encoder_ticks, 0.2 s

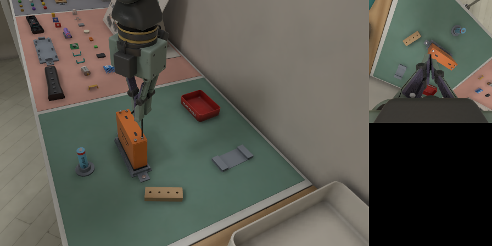R joints -54 111 76 111 65 95 -95, 653 -50 193, 0 0 -100, -56 83 0, 2. Torso joints 599. Base. Camera 499 -463 551, 40 63 -66, 88 -47 9
1439,3316,2913,3307,2788,3126,968,2,599,0,0,2048

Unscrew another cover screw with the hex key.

1444,3321,2920,3300,2786,3121,645,0,598,0,0,2048
